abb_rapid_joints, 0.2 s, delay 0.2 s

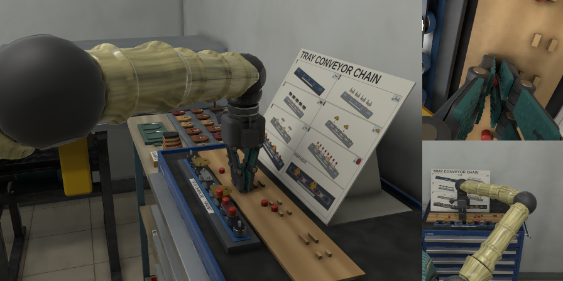R joints 119 33 64 96 -67 -79 -42, 774 -105 988, 0 1 -100, 99 13 0, 7. Torso joints 537. Camera 568 -935 1400, 15 92 -35, 99 -17 -1
MoveAbsJ [119.1,33.0,64.3,95.8,-66.6,-79.2,-42.0], vmax, fine, tool0;
g_MoveTo 7.5;
Set_torso [537.0];

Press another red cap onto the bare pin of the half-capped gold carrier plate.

MoveAbsJ [121.2,34.4,65.4,97.2,-65.3,-81.4,-41.8], vmax, fine, tool0;
g_MoveTo 0.3;
Set_torso [537.9];
